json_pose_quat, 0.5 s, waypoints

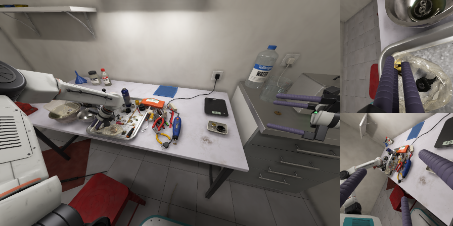R 545 -287 1053, 44 87 -24, 87 -48 -13, 116. L 505 594 775, -30 62 -73, 94 5 -34, 18. Camera 137 19 1313, 74 17 -65, 23 -97 0
{"right": {"position": [0.545, -0.287, 1.053], "rotation": [0.357, -0.698, -0.366, -0.501], "gripper": 0.116}, "left": {"position": [0.505, 0.594, 0.775], "rotation": [0.353, -0.679, -0.634, -0.110], "gripper": 0.018}}

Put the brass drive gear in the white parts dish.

{"left": {"position": [0.504, 0.598, 0.776]}}
